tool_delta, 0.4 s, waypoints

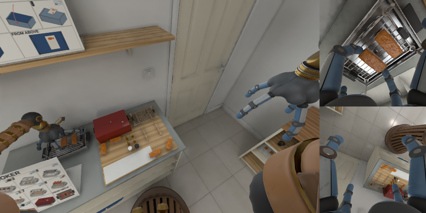R 436 377 300, 0 100 0, -99 0 -12, 195, tips 0 -110 179, 109 0 179, 0 109 179, -109 0 179. L -721 825 382, 0 100 -1, 89 0 45, 195, tips 0 142 158, 50 0 181, 0 -139 161, -52 0 182. Base. Camera 906, 0 75 66, 100 0 0

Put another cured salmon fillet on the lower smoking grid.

R501499500500500500500 L500501501500501500500t500500501i495500499m500499499r505500499 B500500500
